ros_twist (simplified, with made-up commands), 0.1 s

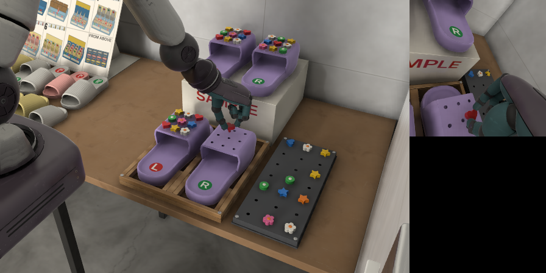R 496 -202 110, 2 -3 -100, 71 -70 3, 7, tips 15 30 124, 15 61 126, 7 44 69, -10 41 61, -22 40 56. Base. Camera -232 -516 656, 71 37 -59, 46 -89 0

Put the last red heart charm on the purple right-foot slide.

twist: {linear: {x: 0.001, y: -0.001, z: -0.010}, angular: {x: 0.00, y: 0.00, z: 0.04}}
gripper: {position: 0.000}
thumb: {thumb_x: 0.000, thumb_y: 0.000, thumb_z: 0.000}
index: {index_x: 0.000, index_y: 0.000, index_z: 0.000}
middle: {middle_x: 0.000, middle_y: 0.000, middle_z: 0.000}
ring: {ring_x: 0.000, ring_y: 0.000, ring_z: 0.000}
little: {little_x: 0.000, little_y: 0.000, little_z: 0.000}
cmd_vel: {linear: {x: 0.000, y: 0.000}, angular: {z: 0.00}}
